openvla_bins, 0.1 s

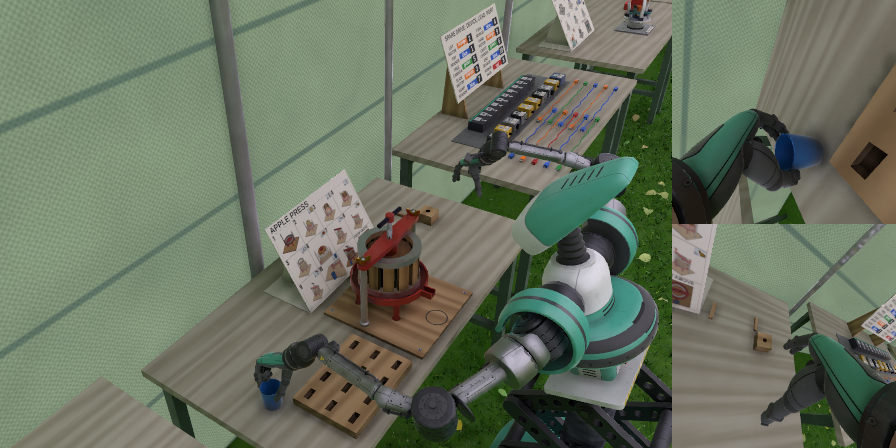R 438 -127 2066, 4 82 57, -50 -48 72, 96, tips 15 -12 123, 24 106 124, 6 106 125, -10 40 66, -22 39 59. L -173 428 1615, -31 91 27, 64 41 -65, 49, tips 15 -12 124, 24 -77 125, 6 -75 125, -10 -40 63, -21 -39 58. Base. Camera 1309, -4 -82 -57

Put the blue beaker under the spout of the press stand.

128 128 128 128 128 128 255 128 128 128 128 128 128 128 128 128 128 128 128 128 128 128 128 128 128 128 128 128 91 128 128 128 128 130 127 128 130 128 128 128 127 128 127 127 128 128 128
